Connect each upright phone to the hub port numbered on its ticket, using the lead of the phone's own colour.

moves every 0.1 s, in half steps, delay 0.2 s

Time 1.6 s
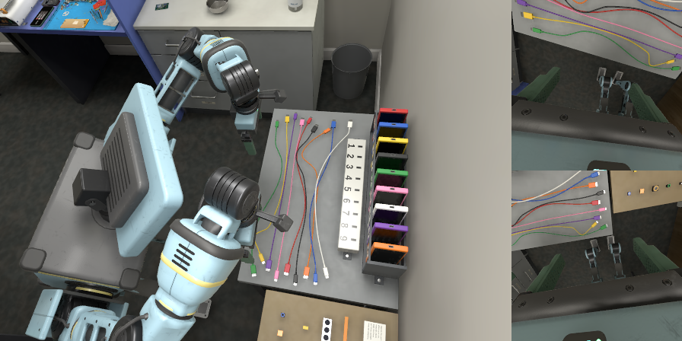C561 R469686303499600500485500401110e425660248 L467702381500600500486500401110e430675442

hold
R500496500 L500496500
R500488500e506500500 L500488500e509506499
R497476501e510496502 L498478499e516504497
R497468501e508488503 L500470500e514494497
R498460499e504478506 L500460500e510484495
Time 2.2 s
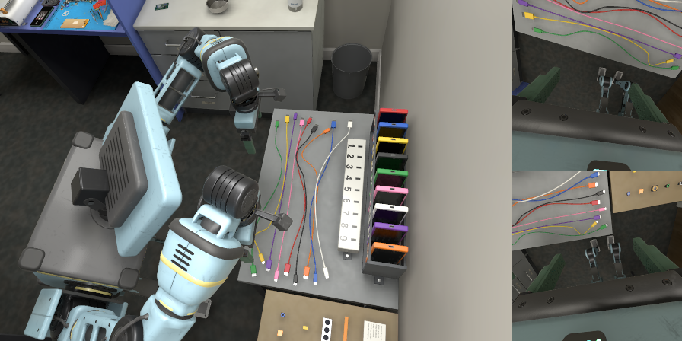C561 R469684303500600500485500401110e425660248 L467700381500600500486500401110e430675442

R500452500e501470509 L498450499e509478493
R500444500501500498500e498464512 L498444499501500498500e507470492
R500450500e497462509 L499452502e502466494
R500458500e495460507 L500458500e497462497
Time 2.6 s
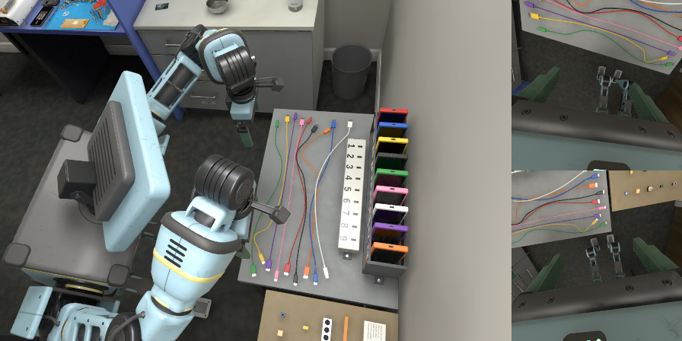C561 R469674303500600500485500401110e426655249 L467690380500600500486500401110e433672440

R500460500e493460506 L500458500e494458498
R500460500e493460506 L500460500e494460498
R500462500e493462506 L500462500e496462499
R500462500e493462506 L500464500e496464499
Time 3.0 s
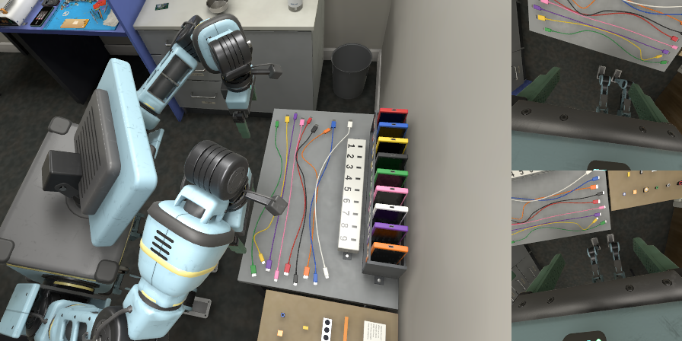C561 R469664303500600500485500401110e425647251 L467681381501600500486500401110e433663439

R500466500498500499500e494464504 L500466500e496466499
R500462500e494462504 L500460500e496462499
R499456502e492456505 L500456500e494458498
R497454501e492454505 L498454499e494456500
